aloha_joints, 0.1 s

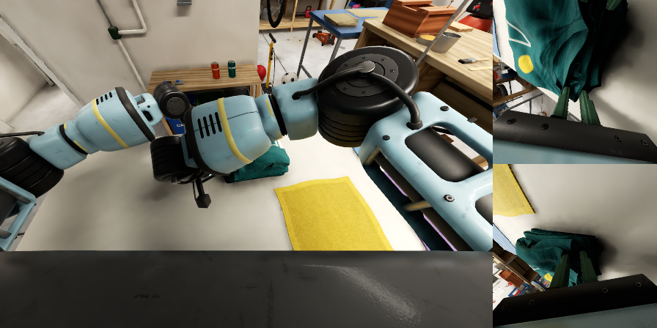R joints 124 -14 -112 87 -102 97 84, 456 51 886, 41 -43 -80, -17 83 -53, 20. L joints 98 35 -77 91 83 -61 -114, 588 82 886, 21 -49 -84, -17 83 -53, 20. Torso joints 409. Base. Head 0 55. Camera 185 0 1304, 57 0 -82, 0 -100 0
[1.716, 0.604, -1.348, 1.586, 1.445, -1.060, -1.992, 0.18, 2.164, -0.242, -1.959, 1.521, -1.773, 1.693, 1.467, 0.18, 0.409, 0.000, 0.000, 0.000, 0.000, 0.959]

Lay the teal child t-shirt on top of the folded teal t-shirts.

[1.782, 0.607, -1.384, 1.597, 1.425, -1.192, -1.960, 0.18, 2.159, -0.217, -1.893, 1.533, -1.779, 1.630, 1.489, 0.18, 0.409, 0.000, 0.000, 0.000, 0.000, 0.958]
